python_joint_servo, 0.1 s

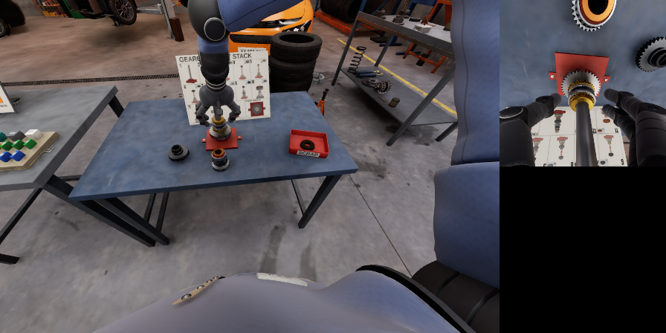R joints 125 16 -113 117 -60 3 96, 708 81 129, 35 11 -93, -10 99 8, 73, tips 0 -49 176, 15 47 178, -15 47 178. Torso joints 495. Base. Camera 133 -8 525, 63 -4 -77, -6 -100 0
arm.servo_j([2.179, 0.271, -1.976, 2.038, -1.054, 0.048, 1.668])
arm.gripper.move(0.073)
arm.move_thumb(0.000, -0.049, 0.176)
arm.move_index(0.015, 0.047, 0.178)
arm.move_middle(-0.015, 0.047, 0.178)
torso.move(0.495)
base.move(0.000, 0.000, 0.000)

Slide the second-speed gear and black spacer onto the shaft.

arm.servo_j([2.238, 0.276, -1.940, 2.088, -1.074, 0.101, 1.722])
arm.gripper.move(0.079)
arm.move_thumb(0.000, -0.053, 0.176)
arm.move_index(0.015, 0.052, 0.178)
arm.move_middle(-0.015, 0.051, 0.178)
torso.move(0.494)
